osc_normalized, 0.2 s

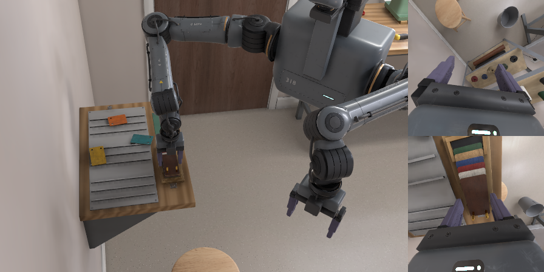R 375 -360 52, 0 -1 -100, -70 71 0, 62. L 584 220 412, 0 0 -100, 0 100 0, 94. Base. Camera 1282 328 1331, -60 -37 -71, -56 83 5

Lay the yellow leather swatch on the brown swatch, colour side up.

[0.072, -0.180, 0.047, 0.001, -0.001, 0.014, -0.39, 0.000, 0.000, 0.000, 0.000, 0.000, 0.000, -1.00, 0.000, 0.000, 0.000]
